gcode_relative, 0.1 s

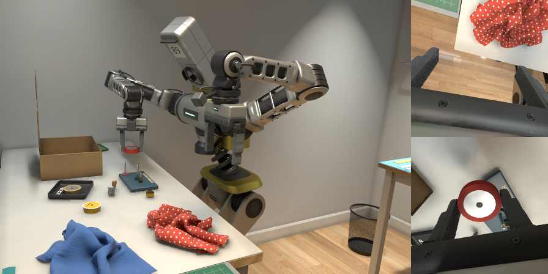R 304 -104 111, 0 -1 -100, -91 41 0, 57. L 280 485 249, 0 0 -100, 0 -100 0, 110. Base. Camera 736 1173 477, -50 -84 -23, -86 50 5

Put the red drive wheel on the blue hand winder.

T1 G91 G1 X1.8 Y22.2 Z0.4 A-0.3 B0.0 C-3.3 S47.0
